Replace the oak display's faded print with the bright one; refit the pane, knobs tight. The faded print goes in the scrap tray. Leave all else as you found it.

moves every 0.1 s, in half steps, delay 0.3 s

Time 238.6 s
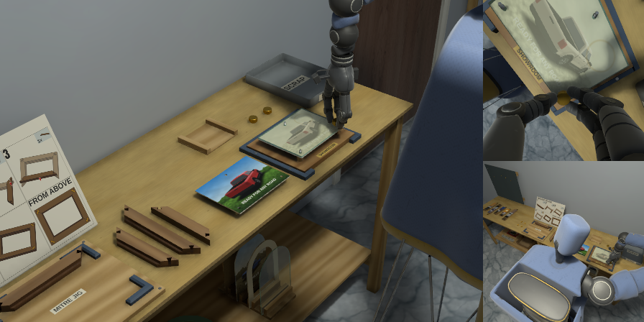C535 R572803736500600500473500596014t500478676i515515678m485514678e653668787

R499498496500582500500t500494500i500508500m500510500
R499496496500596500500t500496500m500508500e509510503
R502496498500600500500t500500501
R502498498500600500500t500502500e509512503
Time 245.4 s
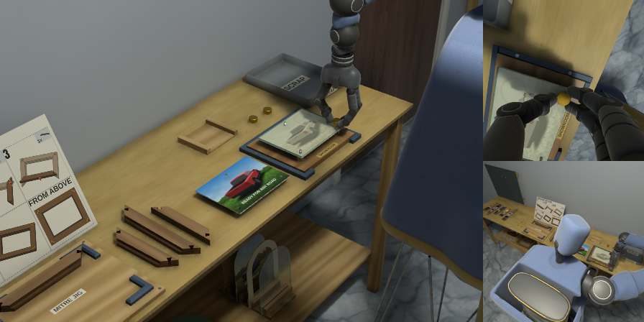C535 R572803736500600499595500469013t500478676i515515678m485513678e656674788

R500496500500400500500e502494498
R500496500500400500500
R500496498500400500500e504492499
R500496498500400500500
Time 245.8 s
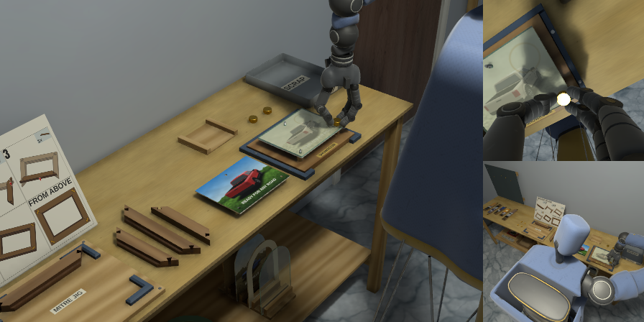C535 R572803736500600499592500540013t500478676i515515678m485513678e655672788

R500496498500400500500e500494498
R500496498500400500500
R500496498500400500500e504492499
R500496498500410500500
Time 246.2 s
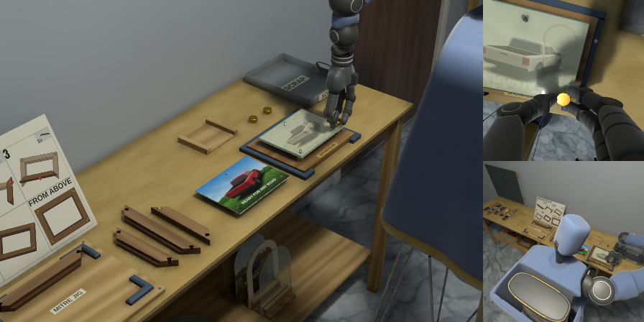C535 R572803736500600499550500587013t500478676i515515678m485513678e654670787

R500496498500444500500
hold
Rt500511496i500490496m500492497
R500496498500500500500t500509497i500491496m500494497
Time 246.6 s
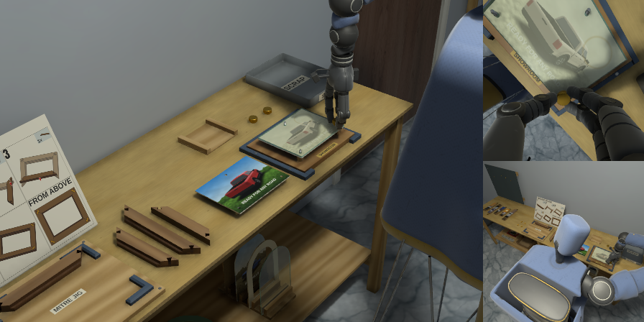C535 R572803736501600500476500597013t500478676i515515678m485513678e653668787

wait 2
R499496496502502500500t500507498i500494498m500495499
R499496496502504500500t500502500i500498500m500499500
R500496498500506500500t500499500i500501500m500501500
R500498498500514500500t500498500i500502500m500502500
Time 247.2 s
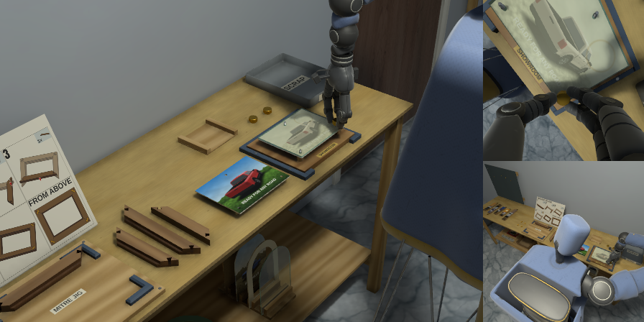C535 R572803736500600499473501596014t500477677i515514678m485513677e654668787

R500498498500546500500t500497499i500503499m500503499e509504503
R499498496500580502500t500496500i500506500m500505500
R499496496500598502500t500494500i500510500m500510500e511508502
R502498498500600500500t500498500i500508500
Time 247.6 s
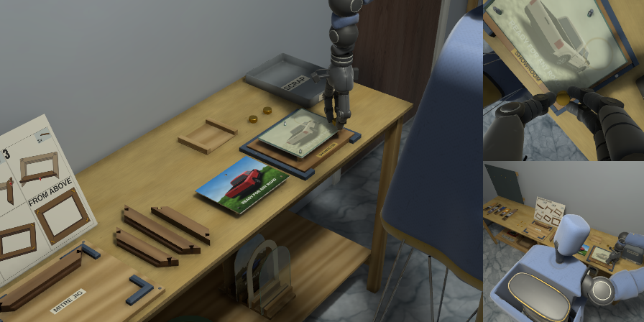C535 R572803736501600500482500598018t500475677i515516678m485516678e653668787

R502498498500600500500t500501500
R502498498500600500500i500501500m500502500e509514503
R502498498500600500500
R500496498500600500500
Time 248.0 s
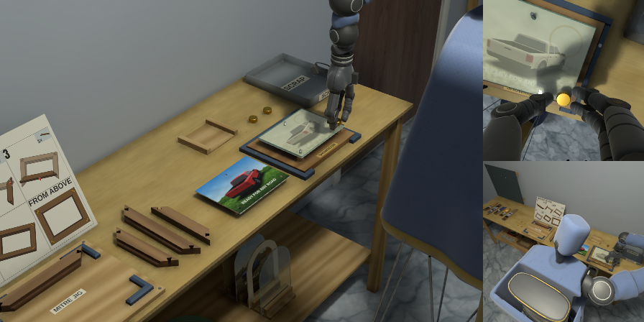C535 R572803736500600500541500591031t500470677i515524678m485524678e654669787

R499498496500600500500e507510503
R499498496500600500500
R499496496502600500500
R502498498502600500500e507510503
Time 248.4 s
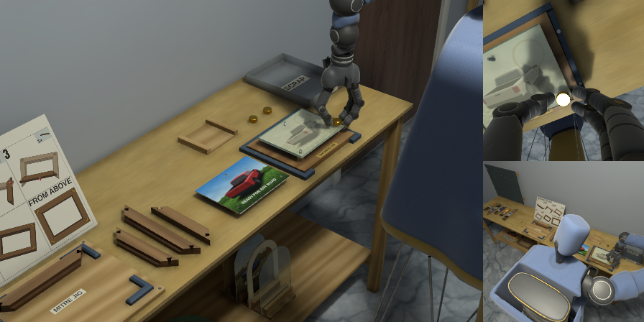C535 R572803736500600499595500532030t500473677i515525678m485526678e656672788

R502498498500600500500
R502498498500600500500e509510503
R500496498500600500500
R499496496500600500500e509508503
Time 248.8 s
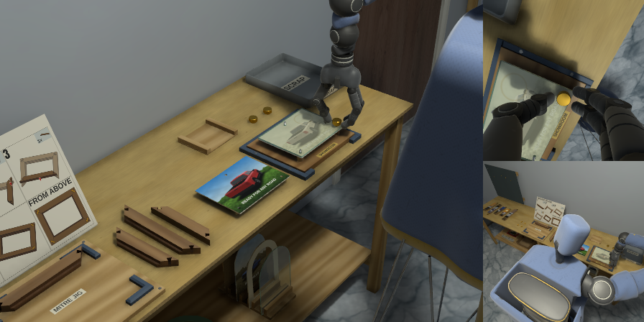C535 R572803736500600500592500461030t500473677i515525678m485526678e656673788

R499498496500600500500
R500498498500600500500e502508500
R500496498500600500500
R502496498500600500500
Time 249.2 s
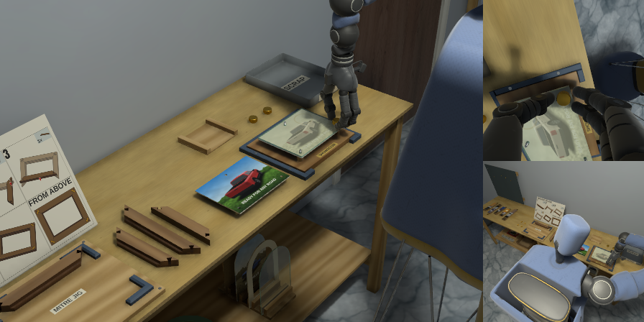C535 R572803736500600500551500414030t500473677i515525678m485526678e656675788

R501498496500600500500e509508503
R502498498502600500500
R500496498502600500500
R499498496500600500500e507512503
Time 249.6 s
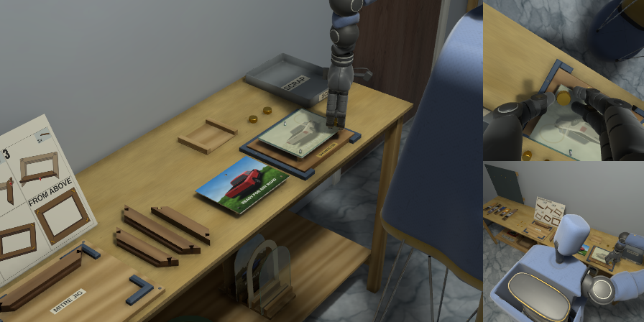C535 R572803736500600500472500404030t500473677i515525678m485526678e657676789

R500498498500600502500
R500498498500600500500e509508503
R502498498500600500500
R499496496500600500500e509508503
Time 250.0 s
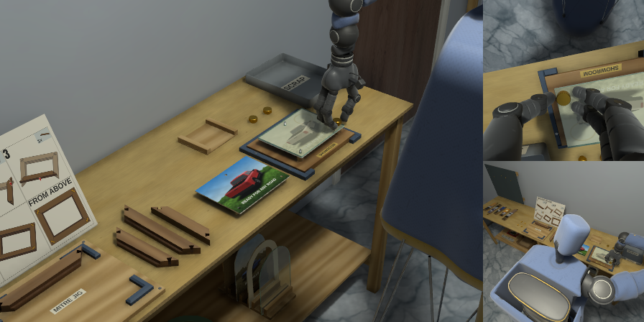C535 R572803736500600500415500447030t500473677i515525678m485526678e657677789

R501498496500600500500
R499498496500590500500e504506501
R500498498500556500500
R500496498
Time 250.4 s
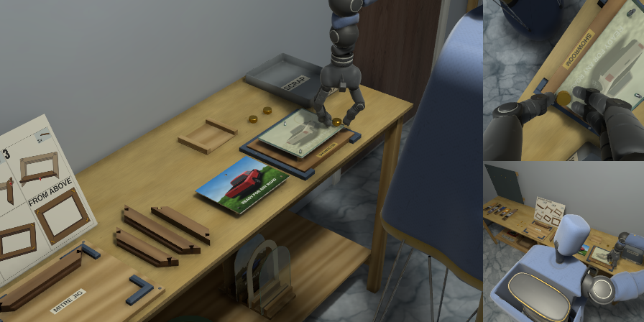C535 R572803736500600500401500517030t500473677i515525678m485526678e657679789

hold
hold
Rt500505500i500495500m500495500
R500496498502498500500
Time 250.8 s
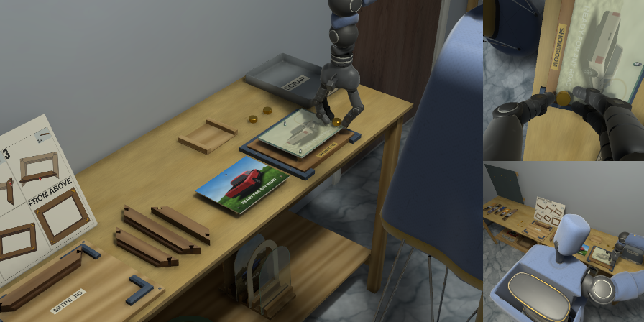C535 R572803736500600500413501549030t500473677i515525678m485526678e657679789

Rt500505500i500495500m500495500
R499498496500498500500t500501500i500495500m500495500
R502498498500496500500i500495500m500495500
Ri500495500m500495500
Ri500495500m500495500
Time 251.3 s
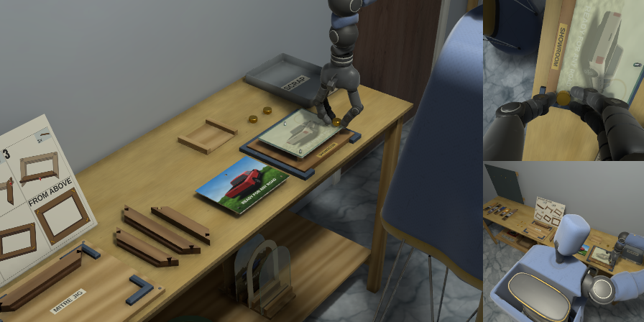C535 R572803736501600500412500548023t500476677i515522678m485522678e656679789

R500498498500498500500i500500499m500495500
Rt500504499i500498499m500498499
R501498496500498500500t500510497i500494498m500495498
R501496496500498500500t500512496i500492498m500494497
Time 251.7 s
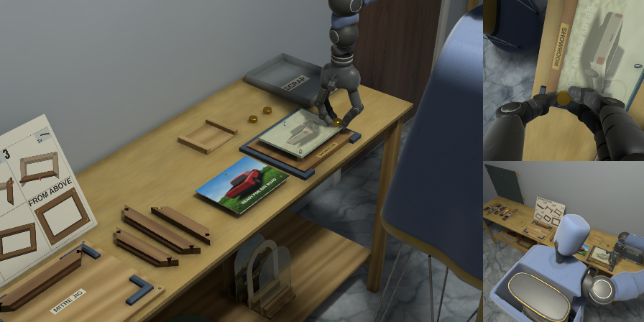C535 R572803736500600500411500547018t500476677i515517679m485516678e657679789

R500496498500490500500i500492497m500493497
R500496498500458500500t500511496i500492497m500492497
R500496498500422500500e504498499
R500496498500404500500
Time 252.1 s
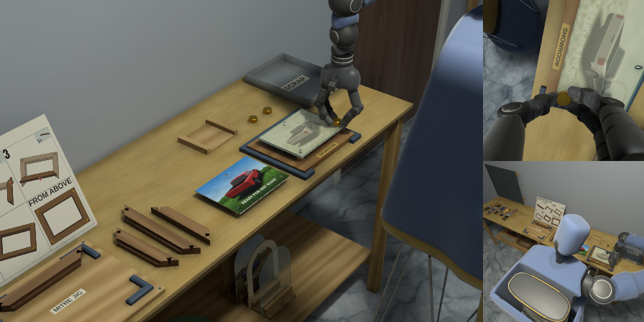C535 R572803736500600500411500545015t500478677i515516678m485515678e657679789

R500496498500400500500t500513495i500491497m500491497e502494498
R500496498500400500500t500514494i500490496m500490496
R499496496500398500500t500515494i500489496m500489496e504494499
R499496496500400500500
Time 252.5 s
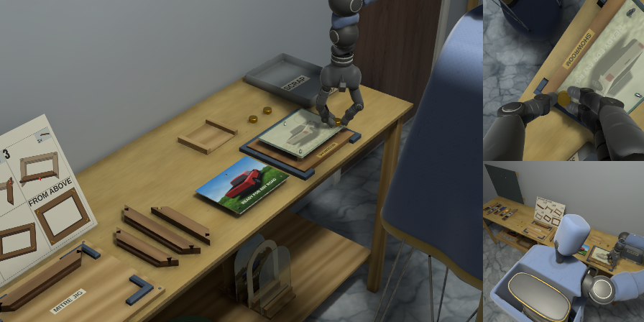C535 R572803736500600500400500509014t500478677i515515678m485515678e657679789

R500496498500400500500e504496499
R500496498500400500500
R499496496502400500500e504496501
R499496496502400500500
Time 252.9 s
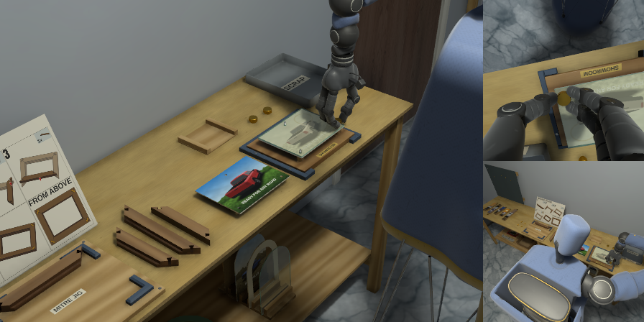C535 R572803736500600500425500433014t500479676i515515678m485515678e657677789

R499496496500398500500e504494499
R499496496500400500500
R501496496500400500500e506492499
R502496498500400500500
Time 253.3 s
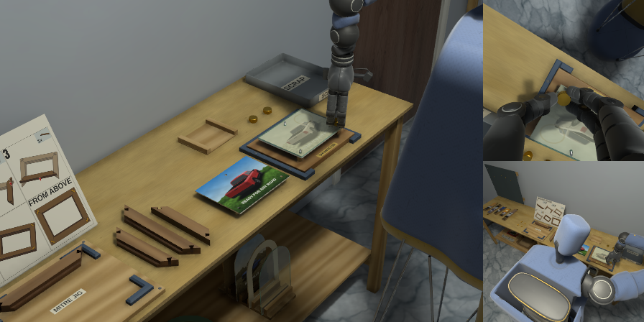C535 R572803736500600500489500401014t500479676i515515678m485515678e656676788

R500496498500400500500
R502496498502400500500e502494500
R502496498502400500500
R499496496500400500500e504492499
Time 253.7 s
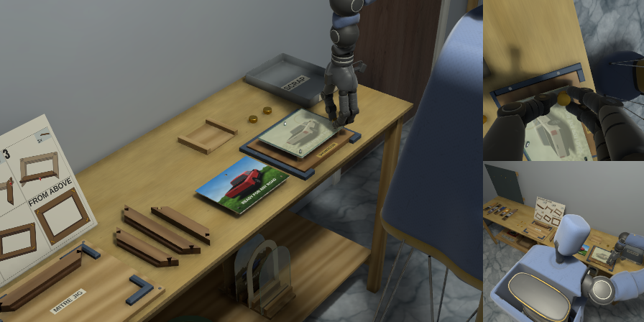C535 R572803736500600499558500419013t500479676i515515678m485515678e656674788

R502496498500400500500
R502496498500398500500
R502496498500400500500e497494496
R500496498500400500500
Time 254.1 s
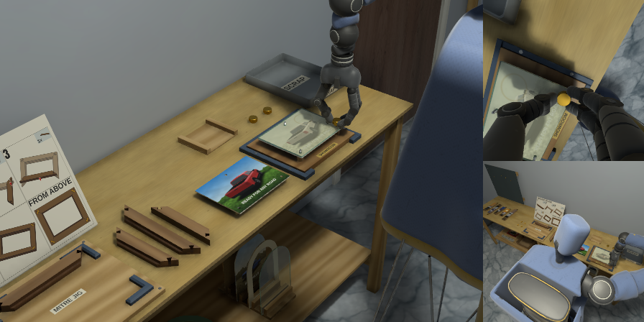C535 R572803736500600500597500477013t500479676i515515678m485515678e656673788

R502496498500400500500
R502496498500400500500e504494499
R502496498502400500500
R500496498502398500500
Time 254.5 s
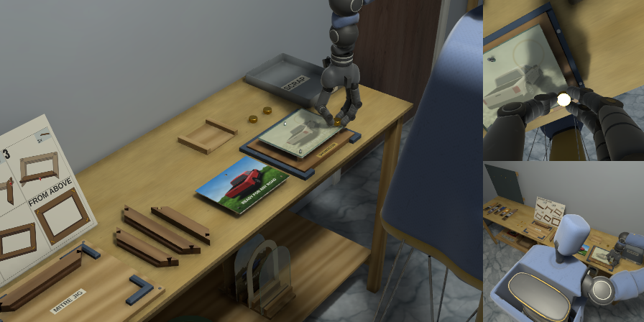C535 R572803736500600499588500548013t500479676i515514678m485515678e655671787

R500496498500400500500e504494499
R500496500500400500500
R500496498500408500500
R500496498500444500500e504496499
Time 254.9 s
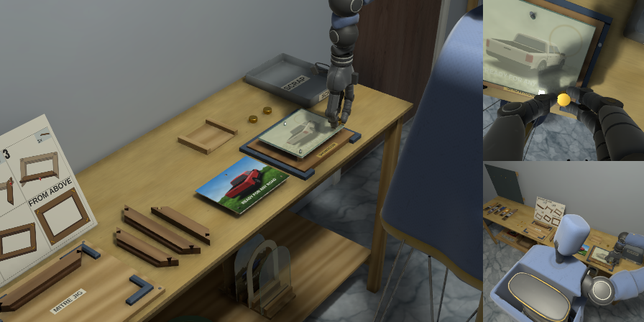C535 R572803736500600500533500594013t500479676i515514678m485515678e654669787

R500496500500480500500
Rt500513495i500492497m500490496
Rt500514495i500491497
Rt500511496i500493498m500492497
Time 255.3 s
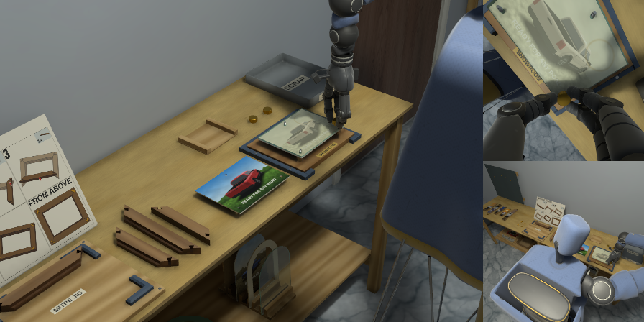C535 R572803736500600500476500597013t500479676i515514678m485515678e653668787

R500496498500504500500t500503499i500498499m500498499
R500496498500506500500t500499500i500501500m500501500
R500496498500508500500t500498500i500502500m500502500
R500496498500518500500t500497500i500504500m500503500
R502498498502550500500t500496500i500506500m500505500
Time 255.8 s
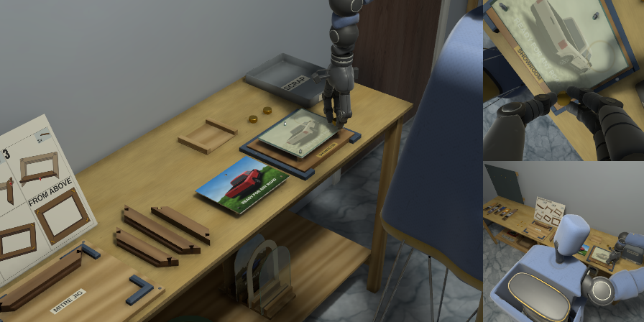C535 R572803736500600500473500596014t500478677i515515678m485515678e653667786

R502498498502582500500t500494500i500509500m500509500e505512503
R499498496500596500500t500497500
R499496496500600502500t500501500m500505500e513510504
R502498498500600500500
